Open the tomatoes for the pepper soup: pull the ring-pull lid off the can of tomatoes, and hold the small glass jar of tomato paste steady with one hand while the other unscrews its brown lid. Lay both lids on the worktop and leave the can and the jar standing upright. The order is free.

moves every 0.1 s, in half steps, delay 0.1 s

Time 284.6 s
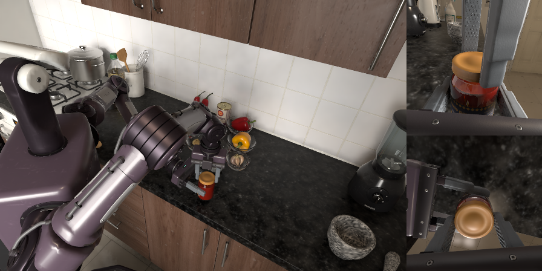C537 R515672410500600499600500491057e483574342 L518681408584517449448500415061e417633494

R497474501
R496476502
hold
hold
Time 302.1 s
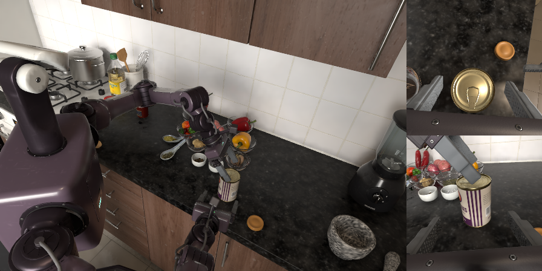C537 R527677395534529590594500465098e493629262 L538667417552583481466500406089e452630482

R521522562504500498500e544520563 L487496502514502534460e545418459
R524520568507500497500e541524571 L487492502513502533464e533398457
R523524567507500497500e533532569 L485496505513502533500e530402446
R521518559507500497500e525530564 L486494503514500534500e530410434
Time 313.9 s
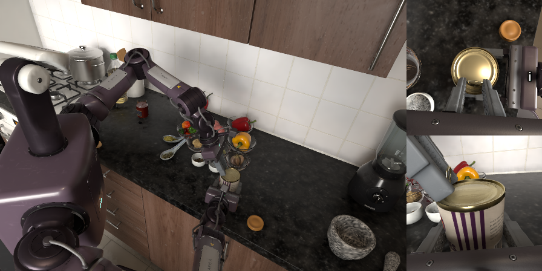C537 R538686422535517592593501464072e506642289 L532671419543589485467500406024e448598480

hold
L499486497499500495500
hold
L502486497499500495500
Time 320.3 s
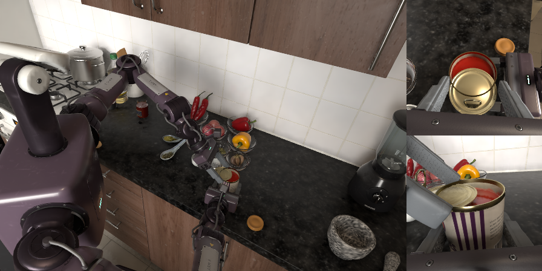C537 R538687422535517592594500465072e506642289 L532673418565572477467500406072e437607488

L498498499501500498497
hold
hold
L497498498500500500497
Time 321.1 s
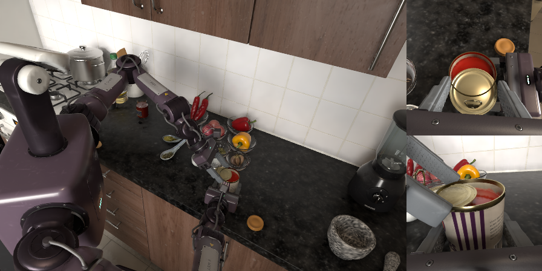C537 R538687422535517592594500465072e506642289 L531673418566572477467501406069e436607488

L490488501
L477478507
L451480520
R498498499500500500525 L426492530
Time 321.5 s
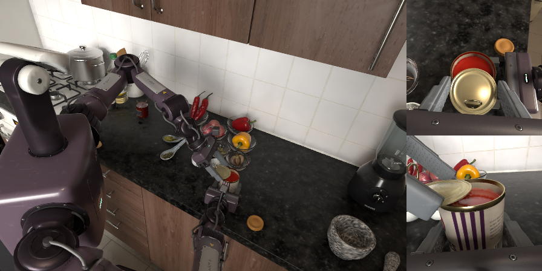C537 R538687422535517592594500465072e506642289 L529671419566572477467500406069e434607489

L418514532500502500500
L418536528500506500500
L420548524500506500500
L424552522499506502500
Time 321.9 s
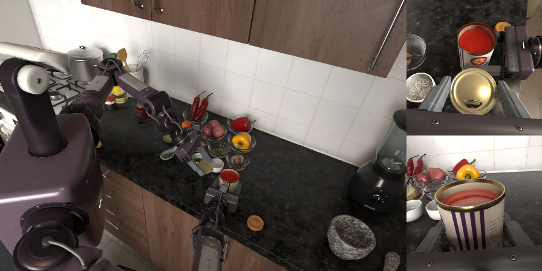C537 R538687422535517592594500465081e506642289 L513674426565572476465500406069e414616495

L433560518502504504500
R497498493 L445570514503504507500
R490490473 L467572508504502509500
R481482449 L487566502504500509500
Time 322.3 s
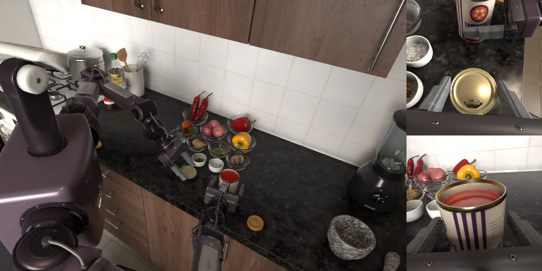C537 R537686421535518592594500465097e505641287 L497689431562574474461500408069e396626494

R474472426497500501500 L498544496
R468464413495500501500 L498522496
R464460408485500505500e459444413
R462458412477498507500e453432416 L496500500
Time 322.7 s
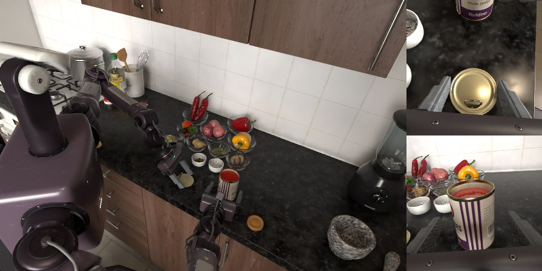C537 R533681407535520592593500464097e501636274 L497698431560576475461500408069e399625494

R470464426477498507500e453442430
R478474443481500508500 L500500500500500500513
R489486468490500506500
hold
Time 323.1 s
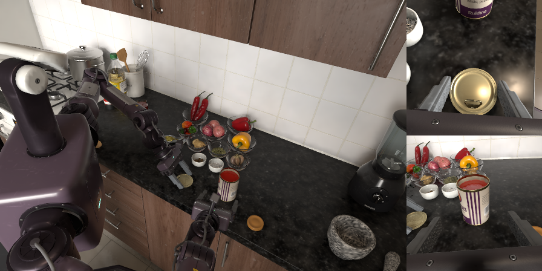C537 R526673390533536587594500465097e490624258 L497698431560576475462500408069e399625494

hold
hold
L497498498
hold
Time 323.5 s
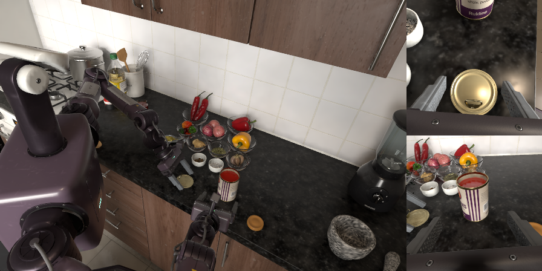C537 R526673390532537587594500465097e490624258 L497698431560576475462500408082e399625494

hold
R498498499
hold
hold
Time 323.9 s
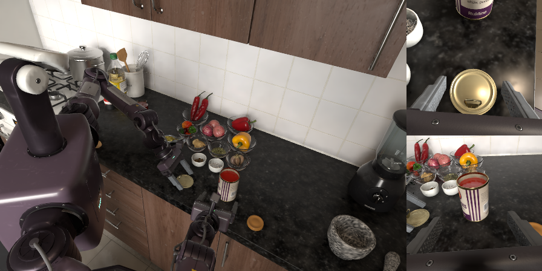C537 R526673390532537587594500465097e490624258 L497698431560576475462500408082e399625494

L508472495
L519446488500500500515
L527428470
L531422449500498500500
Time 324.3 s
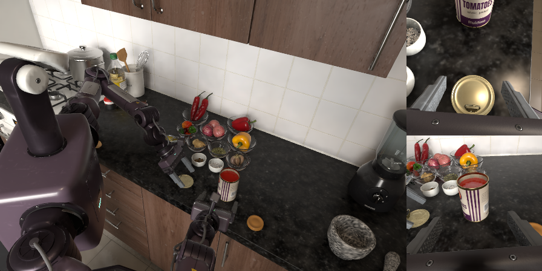C537 R526673390532537587594500465097e490624258 L499692430560576475462500408082e401624495

L531432425499498497500e606442494
L528446410499498495500
L527454404499496495500
L525456400499496495500
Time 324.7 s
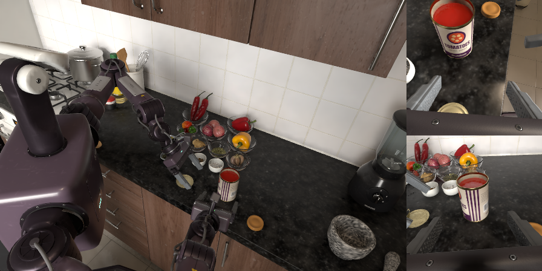C537 R526673390532537587594500465097e490624258 L506678415561575475463500407097e422613493

L525454400497496493500
L525456403497496493500e605440425
L520462419e581448427
L524464437497496493500e559464437
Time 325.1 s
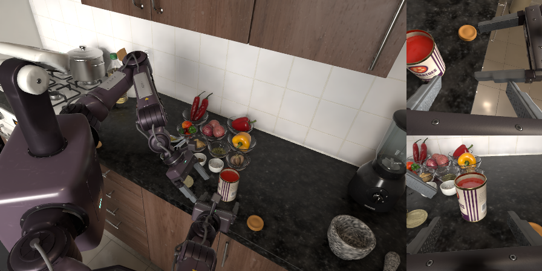C537 R528673389534537587593500464096e489624258 L511669394564573476464501407097e448600480

L525476466
L527486490
hold
hold
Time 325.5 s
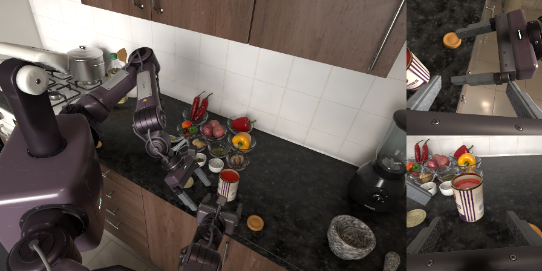C537 R529673388530537588594501467095e489623257 L511665385563573474461501408097e454595474

L506490517
L490484536
L490486559
R488498504498508496500 L499494579
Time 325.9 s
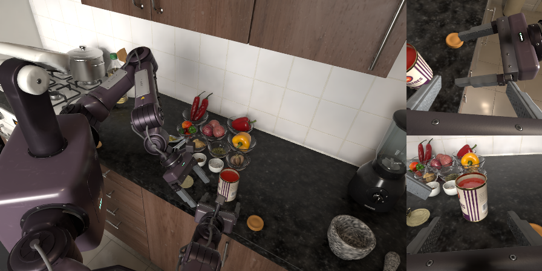C537 R527673389529537588595502468097e489624258 L510663388565572474462500407097e450595477

L524502584
R502500501 L550504581
L562506576e457530525
L562506572
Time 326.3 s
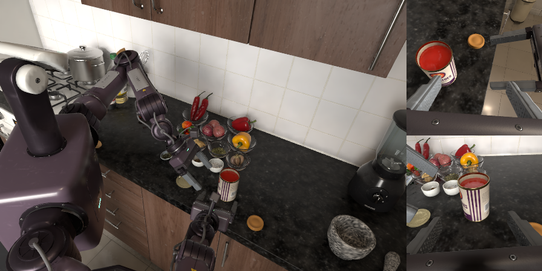C537 R526673390532537587594500465097e490624258 L515663405566571476466500406097e436604488

L550504560
L535504547
L519500527
hold
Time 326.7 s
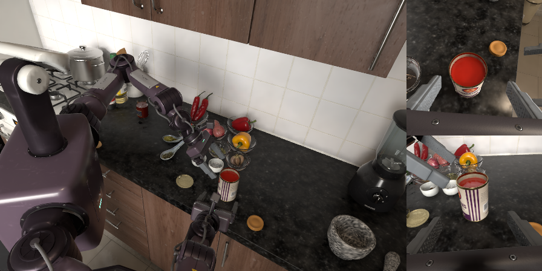C537 R526673390533537587594500465097e490624258 L527665419566571476466500406097e430608491

hold
hold
hold
L514514492
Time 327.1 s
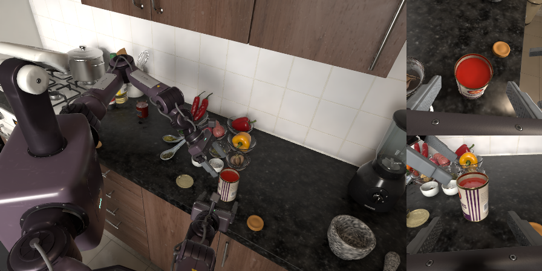C537 R526673390533537587594500465097e490624258 L527665420566571476466500406097e430609491

L527532486
L535546484
L538550483
L533548485
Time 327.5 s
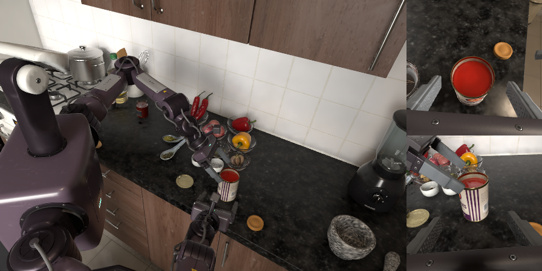C537 R526673390533537587594500465097e490624258 L533671418566571476466500406097e436610489

L526542488e538508483
L519534492
L515524495
L507514497
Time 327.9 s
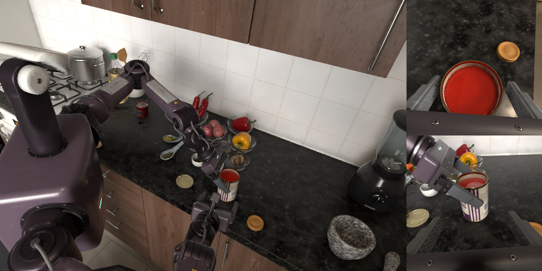C537 R526673390533537587594500465097e490624258 L540681415566571476466500406097e444612486

L501502498
hold
L497498498500500500460
L498498499500500500460
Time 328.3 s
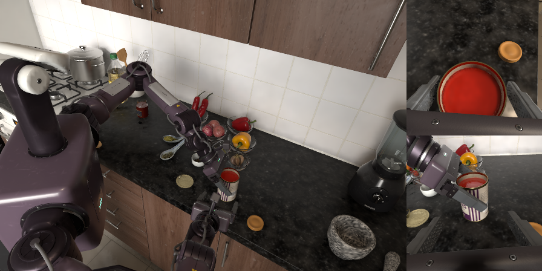C537 R526673390533537587594500465097e490624258 L541683415567571476466500406097e445613485

L498498499500500500460
L497498501500500500460
L497498501500500500460
L497500501500500500490
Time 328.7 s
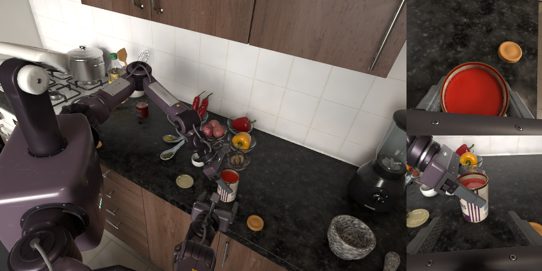C537 R526673390533537587594500465097e490624258 L541683415566571476466500406072e446613485

L497500501500500500490
L497500501500500500490
hold
hold
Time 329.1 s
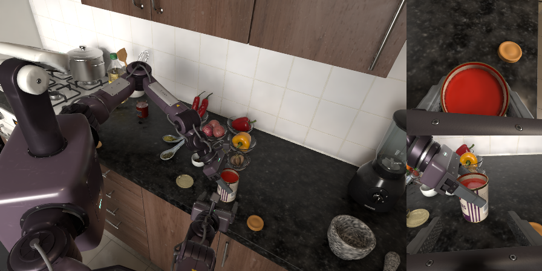C537 R526673390533537587594500465097e490624258 L541683415566571476466500406072e446613485

hold
hold
L497472501
L497440501
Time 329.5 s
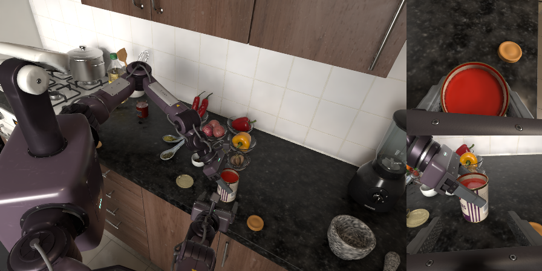C537 R526673390533537587594500465097e490624258 L541683415566571476466500406072e445613485

L501404498
L498392503499498497500
L499398529499492497500e479462499
L499418560500484500500
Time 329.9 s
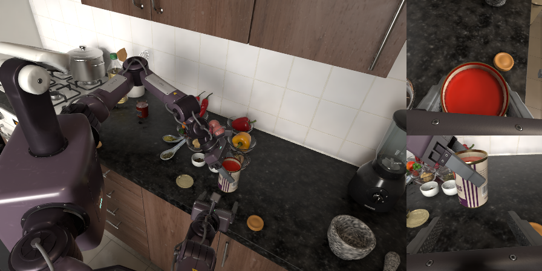C537 R526673390533537587594500465097e490624258 L541666416566571476466500406072e443607486

L502450590500478500500
L504478607501474498500
L502492613499472497500
L499494614498472499500
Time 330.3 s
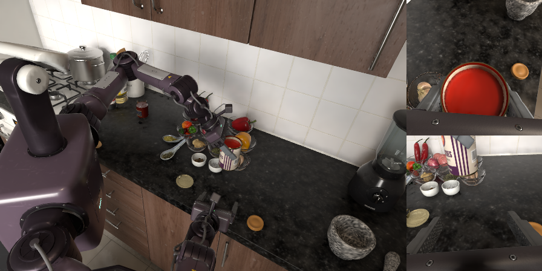C537 R526673390533537587594500465097e490624258 L541655433569571487481500402072e434605489

R497498498 L498496613500472500500e471510510
L497496610502472501500e474506508
L500494609501472498500e481504505
L499494611501470498500
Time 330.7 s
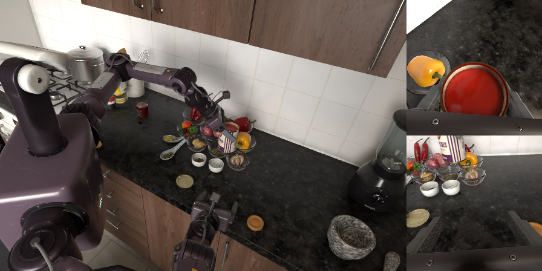C537 R526673390533537587594500465097e490624258 L541655459570571502502500400072e426608492

L499496611500470500500
L497496610500472500500
L497494610500472500500
L497496610500472500500
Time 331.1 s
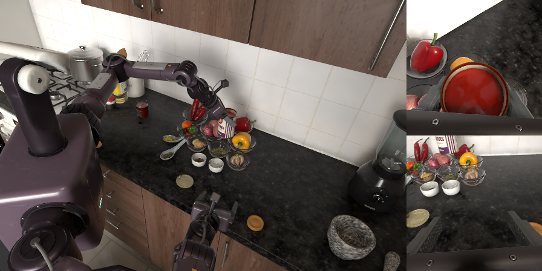C537 R526673390533537587594500465097e489624258 L542655484569571517524500403072e422610493

L497496610501472498500
L495494609503472499500e514492497
L496492607502472501500e520488493
L497492606500472500500e526490492
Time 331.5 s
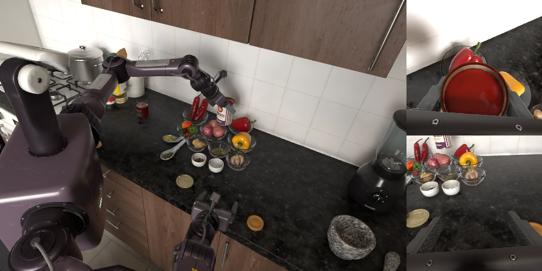C537 R526673390533537587594500465097e489624258 L541656509563571531544500410072e423610493

L496496607501472498500e533492492
L496500605501472498500
L496522588501476498500
L498546566500482500500
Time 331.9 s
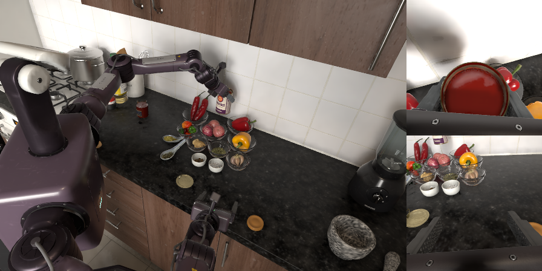C537 R526673390533537587594500465097e489624258 L541656536554571545564500423072e430609491

L499566537500490500500
L498576511
L498580496
L497574493
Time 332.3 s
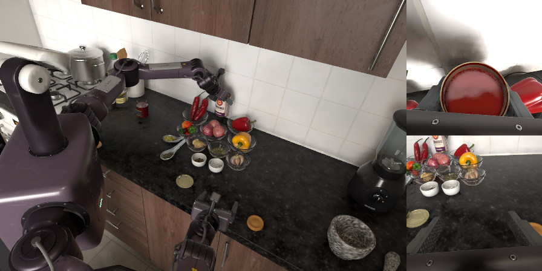C537 R526673390533537587594500465097e489624258 L541670544551571548569500428072e432613491

L497550493
L499526495500500500518
L499508495
hold
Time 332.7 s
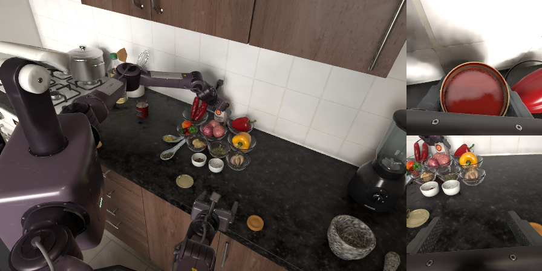C537 R526673390533537587594500465097e489624258 L541683544551571549569500427072e433617491

L496500495
L496500495500500500500
hold
hold
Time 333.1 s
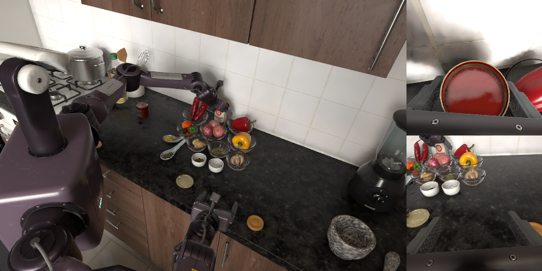C537 R526673390533537587594500465097e489624258 L541683544551571549569500427090e433617491

hold
hold
hold
hold
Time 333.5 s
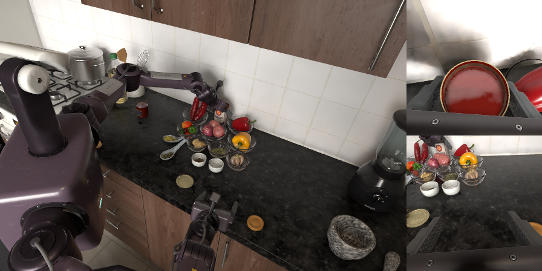C537 R526673390533537587594500465097e489624258 L541683544551571549569500427090e433617491

L498496496
hold
hold
hold
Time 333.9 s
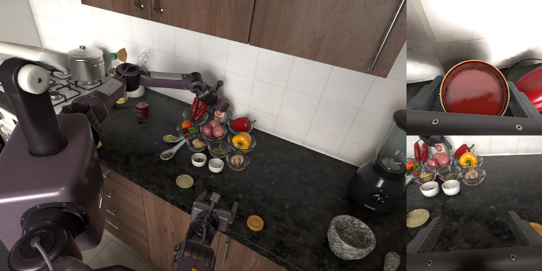C537 R526673390533537587594500465097e489624258 L541683543551571549569500427090e433617491

L490476489
L479454480
L470434473
L462424466e464478506
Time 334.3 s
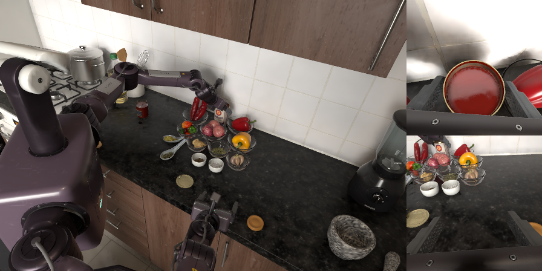C537 R526673390533537587594500465097e489624258 L539678542551571549569500427090e430616492

L457424458503500499500
L455430454505500496500
L451434454506500494500
L449440453506500494500
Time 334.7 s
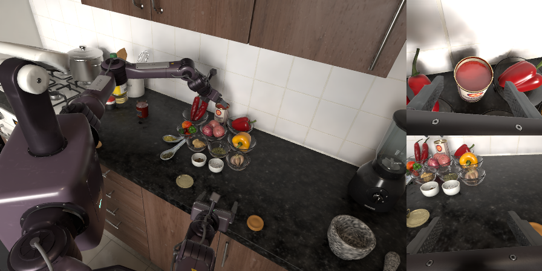C537 R526673390533537587594500465097e489624258 L530663533553569550569500427090e418614494

L454450456506500494500
L465460465505500496500
L481478482
L494492494
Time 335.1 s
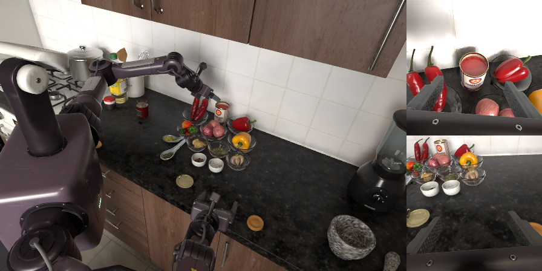C537 R526673390533537587594500465097e490624258 L520652525556564553569500427090e408616495

hold
L499498497
hold
hold
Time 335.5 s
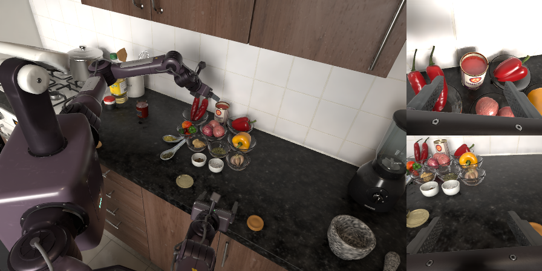C537 R526673390533537587594500465097e490624258 L520651524556564553569500427090e408616495

hold
hold
hold
hold
